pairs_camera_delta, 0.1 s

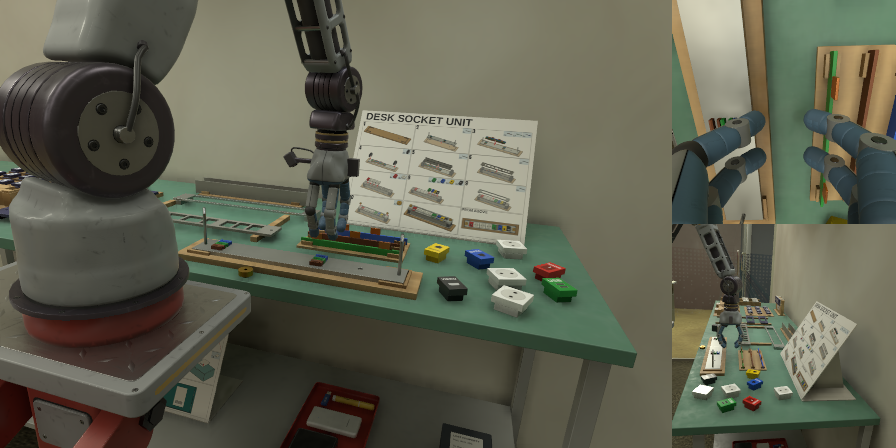R -15 6 830, -5 95 30, 29 -27 92, 32, tips 18 -23 147, 18 25 147, -18 25 147, -18 -25 147. Base. Camera 322, 4 -95 -30

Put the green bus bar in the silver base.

position x=+34 y=-7 z=+28 rotation rx=+0.1 ry=+0.1 rz=-0.2 grip=-13 thumb thumb_x=+0 thumb_y=+6 thumb_z=+0 index index_x=+0 index_y=-6 index_z=+0 middle middle_x=+0 middle_y=-7 middle_z=+0 ring ring_x=+0 ring_y=+5 ring_z=+0
